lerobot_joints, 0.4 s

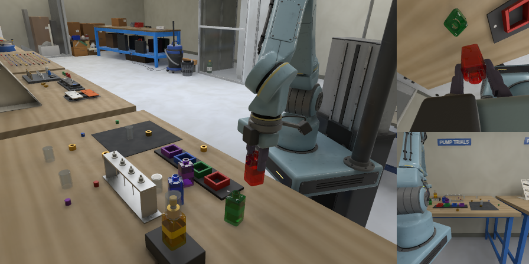R joints -38 24 11 113 -20 51 31, 367 326 138, 0 0 -100, 14 -99 0, 35. Torso joints 518. Base. Camera 637 818 448, -23 -89 -40, -97 24 2
{"j1.pos": -38.5, "j2.pos": 23.5, "j3.pos": 10.5, "j4.pos": 112.9, "j5.pos": -19.7, "j6.pos": 51.2, "j7.pos": 31.0, "grip.pos": 48, "t1.pos": 518.2, "forward.pos": 0.0, "left.pos": 0.0, "turn_left.pos": 0.0}

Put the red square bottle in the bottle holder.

{"j1.pos": -24.4, "j2.pos": 20.7, "j3.pos": 12.1, "j4.pos": 119.0, "j5.pos": -19.3, "j6.pos": 48.1, "j7.pos": 7.4, "grip.pos": 37, "t1.pos": 518.2, "forward.pos": 0.0, "left.pos": 0.2, "turn_left.pos": 0.0}
